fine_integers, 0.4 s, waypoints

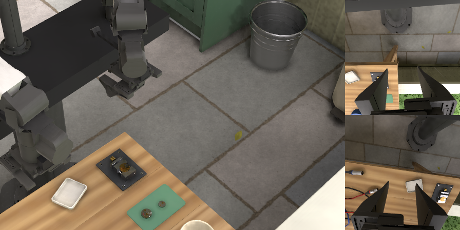R 363 -264 121, -3 0 -100, 1 100 0, 68. L 326 63 120, 3 0 -100, -3 100 0, 75. Camera 1106 -651 1195, -43 51 -75, 73 68 5
36308,-26403,12107,-107,-31097,10,6819,32612,6345,12024,-496,31100,-15,7500

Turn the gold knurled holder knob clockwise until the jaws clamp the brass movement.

36770,-21424,11276,202,-32732,1342,4123,32636,10920,11630,-496,31100,-15,7500
